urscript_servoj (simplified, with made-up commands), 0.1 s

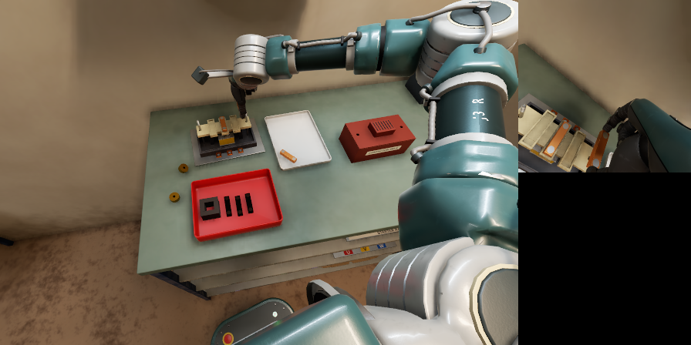R joints 97 50 -110 102 54 -61 75, 611 -195 140, 0 0 -100, 98 -18 0, 34, tips 15 13 125, 15 79 125, 7 45 62, -10 42 56, -22 42 51. Torso joints 776. Base. Head -24 57. Camera 118 -32 603, 49 -22 -84, -41 -91 0
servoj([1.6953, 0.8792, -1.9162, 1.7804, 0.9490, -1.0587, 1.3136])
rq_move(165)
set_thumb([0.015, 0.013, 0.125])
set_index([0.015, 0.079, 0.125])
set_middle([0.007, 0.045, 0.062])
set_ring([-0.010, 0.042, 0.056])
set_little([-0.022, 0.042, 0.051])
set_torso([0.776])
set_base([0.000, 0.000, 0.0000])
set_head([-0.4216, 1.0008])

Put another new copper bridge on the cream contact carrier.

servoj([1.6440, 0.8257, -1.9285, 1.7525, 0.8974, -1.0348, 1.3675])
rq_move(206)
set_thumb([0.015, 0.026, 0.124])
set_index([0.016, 0.068, 0.124])
set_ring([-0.011, 0.042, 0.057])
set_little([-0.021, 0.041, 0.052])
set_torso([0.778])
set_base([0.000, 0.000, 0.0002])
